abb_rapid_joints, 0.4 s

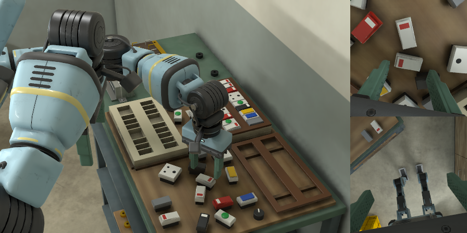R joints 144 18 -71 89 -64 115 -99, 428 -62 359, 0 0 -100, 0 -100 0, 110. L joints 117 23 -87 66 -91 92 -78, 631 170 75, 0 0 -100, -86 51 0, 56. Torso joints 387. Base. Camera 628 -751 934, -6 79 -60, 100 6 -2
T_ROB_R: MoveAbsJ [143.6,18.1,-71.3,89.1,-64.0,114.7,-99.0], vmax, fine, tool0;
T_ROB_R: g_MoveTo 110.0;
T_ROB_L: MoveAbsJ [117.5,23.4,-87.3,66.1,-91.5,91.6,-78.2], vmax, fine, tool0;
T_ROB_L: g_MoveTo 56.3;
Set_torso [387.1];
Set_base [0.0,0.0,0.0];

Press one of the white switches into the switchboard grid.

T_ROB_L: MoveAbsJ [115.0,23.1,-88.1,65.4,-92.8,89.1,-78.6], vmax, fine, tool0;
